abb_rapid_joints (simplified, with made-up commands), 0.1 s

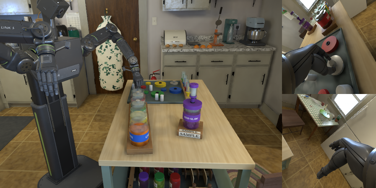R joints 156 54 -140 118 86 -81 89, 478 -307 1185, 0 0 -100, 79 -62 0, 81, tips 13 -10 103, 18 89 104, 3 90 105, -11 90 102, -24 88 86. L joints 38 110 -81 117 139 -19 -72, 312 434 894, 1 0 -100, -82 58 -1, 14, tips 13 -20 104, 13 -57 106, 5 -36 62, -9 -34 55, -18 -33 50. Torso joints 748. Base. Camera 1117 -711 1447, -51 76 -39, 84 55 -2
T_ROB_R: MoveAbsJ [156.0,54.4,-140.2,117.7,86.0,-81.1,88.6], v10, fine, tool0;
T_ROB_R: g_MoveTo 80.6;
T_ROB_R: Set_thumb [12.5,-10.4,103.3];
T_ROB_R: Set_index [17.7,89.0,104.3];
T_ROB_R: Set_middle [3.3,89.6,105.3];
T_ROB_R: Set_ring [-10.5,89.9,102.2];
T_ROB_R: Set_little [-23.7,87.9,85.8];
T_ROB_L: MoveAbsJ [37.6,110.0,-80.7,117.1,138.7,-18.7,-71.7], v10, fine, tool0;
T_ROB_L: g_MoveTo 13.8;
T_ROB_L: Set_thumb [12.9,-20.1,104.4];
T_ROB_L: Set_index [13.0,-56.7,105.9];
T_ROB_L: Set_middle [5.1,-36.3,62.5];
T_ROB_L: Set_ring [-8.6,-34.0,55.1];
T_ROB_L: Set_little [-18.4,-32.7,49.8];
Set_torso [748.4];
Set_base [0.0,0.0,0.0];

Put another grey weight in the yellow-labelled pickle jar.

T_ROB_L: MoveAbsJ [37.6,109.6,-81.1,116.9,138.7,-18.3,-72.0], v30, fine, tool0;
T_ROB_L: g_MoveTo 7.2;
T_ROB_L: Set_thumb [12.9,-24.1,104.4];
T_ROB_L: Set_index [13.0,-49.7,104.9];
T_ROB_L: Set_middle [4.7,-36.4,62.0];
T_ROB_L: Set_ring [-8.7,-33.4,55.2];
T_ROB_L: Set_little [-18.1,-32.7,49.9];
Set_base [0.1,0.0,0.0];
